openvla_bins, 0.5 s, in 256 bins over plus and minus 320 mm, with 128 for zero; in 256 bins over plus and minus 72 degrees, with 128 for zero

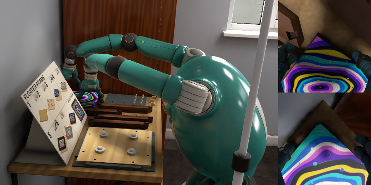R -379 -3 1919, -18 85 50, 71 -24 66, 110, tips 0 -64 146, 12 63 147, -12 63 146. L -247 61 1779, -11 89 43, -83 16 -54, 100, tips 0 59 146, 12 -58 146, -12 -58 146. Base. Camera 736, 5 -93 -36

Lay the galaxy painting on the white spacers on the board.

131 129 125 128 128 128 221 128 128 128 128 128 128 128 128 128 126 127 131 128 128 128 202 128 128 128 128 128 128 128 128 128 128 128 128
